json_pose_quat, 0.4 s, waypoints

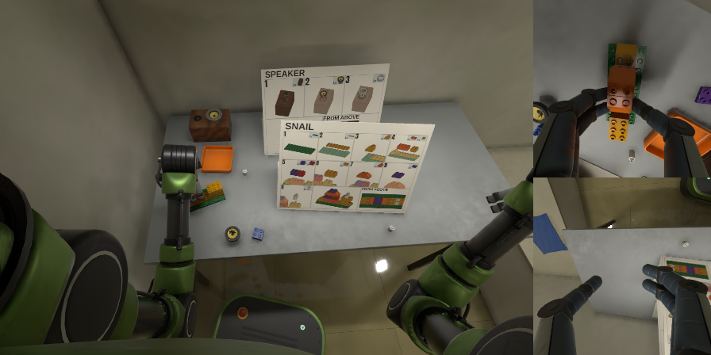R 473 -492 1012, 24 -11 -97, -31 93 -18, 56, tips 0 -37 146, 12 36 147, -12 36 146. L 436 317 826, -9 -3 -100, 82 56 -10, 25, tips 0 18 143, 12 -24 146, -12 -23 146. Base. Head 12 59. Camera 98 13 1560, 50 11 -86, 21 -98 0
{"right": {"position": [0.473, -0.492, 1.012], "rotation": [0.110, -0.167, 0.977, -0.073], "gripper": 0.056, "thumb": [0.000, -0.037, 0.146], "index": [0.012, 0.036, 0.147], "middle": [-0.012, 0.036, 0.146]}, "left": {"position": [0.436, 0.317, 0.826], "rotation": [0.033, -0.468, -0.882, 0.037], "gripper": 0.025, "thumb": [0.000, 0.018, 0.143], "index": [0.012, -0.024, 0.146], "middle": [-0.012, -0.023, 0.146]}, "base": [0.000, 0.000, 0.000], "head": [0.208, 1.030]}

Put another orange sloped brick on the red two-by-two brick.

{"right": {"position": [0.474, -0.492, 1.012], "rotation": [0.110, -0.167, 0.977, -0.074]}, "left": {"position": [0.436, 0.317, 0.814], "rotation": [0.034, -0.468, -0.882, 0.038], "gripper": 0.010, "thumb": [0.000, -0.010, 0.128], "index": [0.012, 0.004, 0.136], "middle": [-0.012, 0.005, 0.135]}, "head": [0.207, 1.030]}
